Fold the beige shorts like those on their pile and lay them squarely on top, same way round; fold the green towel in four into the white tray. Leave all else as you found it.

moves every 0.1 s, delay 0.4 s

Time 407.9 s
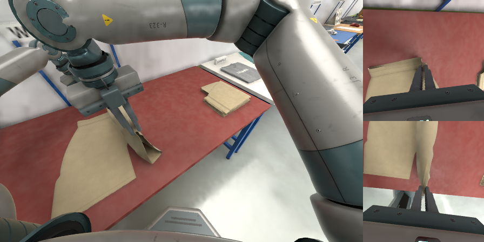C547 R467575307508599506580490559010e544511325 L396602389530593521575463555007e352555294 E505547

L502498499 B500501500
R503499500 L503498500 B499501500
R503499500 B499502500
R504498500 L503498500 B498502500
R505498500 L504498501 B498503500
R505499501 L506499501 B498504500
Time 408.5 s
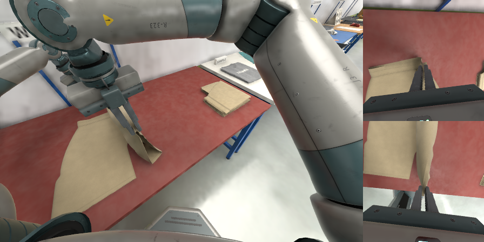C547 R468575308508599506580490559010e544511325 L396602389530593521575463555007e352555294 E505547

R506499501 L506499502 B498504500
R506500502 L506499502 B497504500
R508499502 L507498502 B497505500
R508499502 L508497502 B497506500
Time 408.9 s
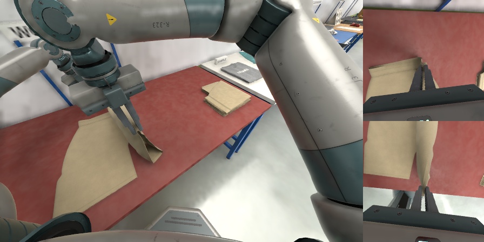C547 R469574308508599506580490559010e545511326 L397602390530593521575463555007e353555295 E505547

R508499502 L509498503 B497506500
R509499503 L509499503 B496506500
R511499503 L510499503 B496507500
R511498503 L511498503 B495508500
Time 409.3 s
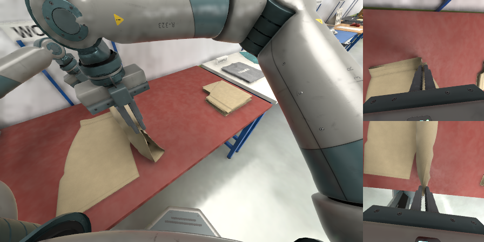C547 R471575309508599506580490559010e547511326 L399602391530593521575463555007e354555297 E505547

R511499503 L511498504 B495508500
R511499504 L511498504 B495508500
R513499505 L512498504 B495509500
R514499505 L514499505 B494510499
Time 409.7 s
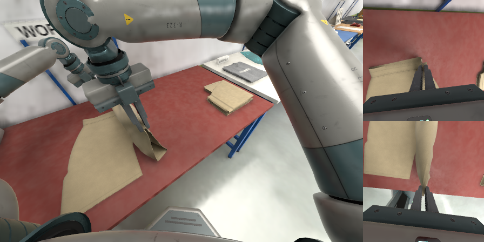C547 R474575311508599506580490559010e551512327 L402602393530593521575463555007e355555299 E505547

R514499504 L514499505 B494510499
R514499504 L514498505 B494510500
R515499505 L514498505 B494510501
R515499506 L515498506 B494511500
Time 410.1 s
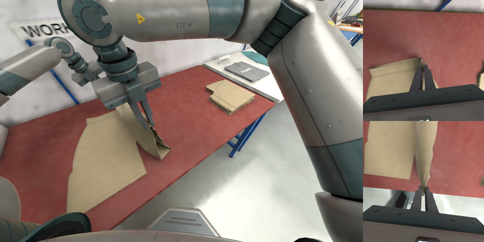C547 R478575313508599506580490559010e555512328 L406602394530593521575463555007e357555301 E505547

R516499506 L516499506 B493512500
R516499506 L516499506 B493512500
R516499506 L516498506501500499500 B493512500
R517498506 L517498507 B493512500
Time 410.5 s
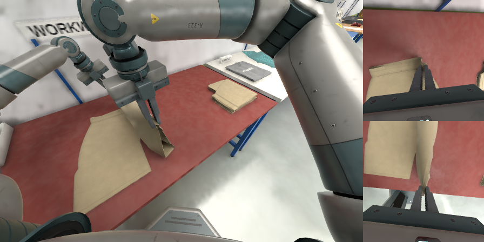C547 R483575315508599506580490559010e560513328 L411602397530593521575463555007e359555305 E505547

R518499507 L518499507 B492512500
R518499507 L518499507 B492513500
R518499507 L518498507e512497514 B492514500
R518499507e518502499 L517498507 B492514500
